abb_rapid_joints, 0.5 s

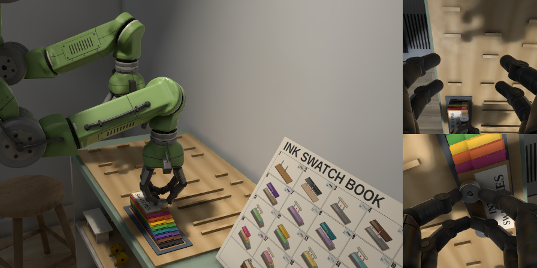R joints 1 -27 40 91 137 131 -31, 392 -182 811, 2 7 -100, -96 28 0, 16, tips 19 -15 146, 18 17 146, -18 5 141, -18 -5 141. L joints -23 -30 67 76 117 151 -39, 396 64 903, 0 0 -100, 100 0 0, 69, tips 18 42 147, 18 -42 147, -18 -42 147, -18 42 147. Torso joints 735. Base. Camera -11 -1059 1368, 46 80 -38, 88 -48 5
T_ROB_R: MoveAbsJ [0.6,-26.5,40.5,91.3,136.8,130.8,-30.6], vmax, fine, tool0;
T_ROB_R: g_MoveTo 16.2;
T_ROB_R: Set_thumb [18.6,-15.3,145.5];
T_ROB_R: Set_index [18.4,16.9,145.5];
T_ROB_R: Set_middle [-18.4,4.8,141.4];
T_ROB_R: Set_ring [-18.4,-4.9,141.4];
T_ROB_L: MoveAbsJ [-23.0,-29.7,67.3,76.2,117.5,150.8,-39.4], vmax, fine, tool0;
T_ROB_L: g_MoveTo 68.8;
T_ROB_L: Set_thumb [18.3,42.5,146.6];
T_ROB_L: Set_index [18.4,-42.4,146.5];
T_ROB_L: Set_middle [-18.4,-42.1,146.6];
T_ROB_L: Set_ring [-18.4,41.8,146.5];
Set_torso [735.0];
Set_base [0.0,0.0,0.0];

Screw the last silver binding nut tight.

T_ROB_R: MoveAbsJ [0.5,-24.2,36.0,94.6,136.4,129.7,-1.2], vmax, fine, tool0;
T_ROB_R: g_MoveTo 1.3;
T_ROB_R: Set_thumb [18.7,13.3,130.6];
T_ROB_R: Set_index [18.4,-23.0,121.6];
T_ROB_R: Set_middle [-18.4,-20.2,125.2];
T_ROB_R: Set_ring [-18.4,20.1,125.1];
T_ROB_L: g_MoveTo 69.4;
T_ROB_L: Set_thumb [18.3,42.6,146.6];
T_ROB_L: Set_middle [-18.4,-42.9,146.6];
T_ROB_L: Set_ring [-18.4,42.1,146.6];
